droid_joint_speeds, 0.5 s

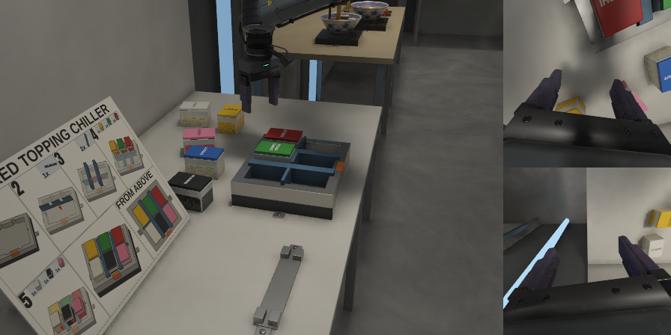R joints -28 6 -11 132 -1 -103 14, 255 -194 297, 0 0 -100, 0 100 0, 94. L joints -19 34 -25 107 -51 -64 40, 213 229 134, 1 0 -100, 71 71 1, 78. Torso joints 771. Base. Camera 58 1447 594, 13 -87 -47, -99 -14 -2

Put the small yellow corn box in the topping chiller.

[0.00, 0.00, 0.00, 0.00, 0.00, 0.00, 0.00, 0.00, 0.41, -0.21, -0.26, -0.23, -0.28, -0.12, -0.36, 0.17, 0.000, 0.000, 0.000, 0.000]
